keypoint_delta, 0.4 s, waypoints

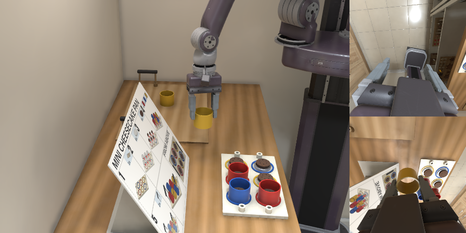R 89 569 1077, 2 99 -12, 99 0 17, 57. L 661 500 827, 0 100 0, -95 0 32, 94. Base. Camera 1594, 0 47 88, 100 0 0

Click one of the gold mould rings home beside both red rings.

R618529407517500490493500513 L501500500499500500499500500 B500500500
